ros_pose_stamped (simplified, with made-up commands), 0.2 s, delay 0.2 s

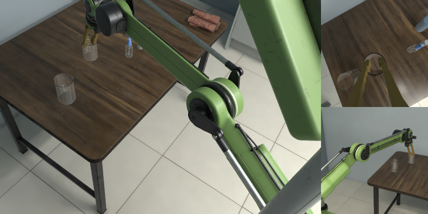R 442 1044 211, 14 35 -92, 93 -38 0, 24. Camera -336 353 1043, 59 25 -77, 49 -86 10
pose: {position: {x: 0.4420, y: 1.0444, z: 0.2106}, orientation: {x: -0.814, y: -0.547, z: -0.161, w: 0.109}}
gripper: {position: 0.0237}

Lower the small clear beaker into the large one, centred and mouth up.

pose: {position: {x: 0.3608, y: 1.0489, z: 0.2415}, orientation: {x: -0.814, y: -0.547, z: -0.163, w: 0.110}}
gripper: {position: 0.0276}
